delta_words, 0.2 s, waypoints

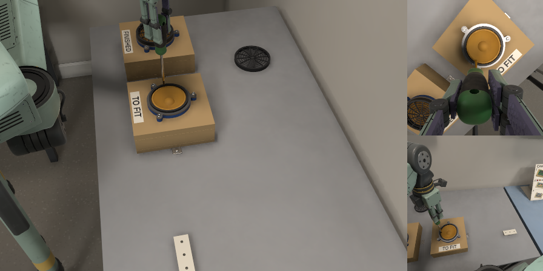R -98 602 817, 0 100 0, -60 0 -80, 31. Base. Camera 873, 0 77 64, 100 0 0

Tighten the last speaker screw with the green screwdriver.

R right 17 near 6 ccw 28 close 13 B500500500
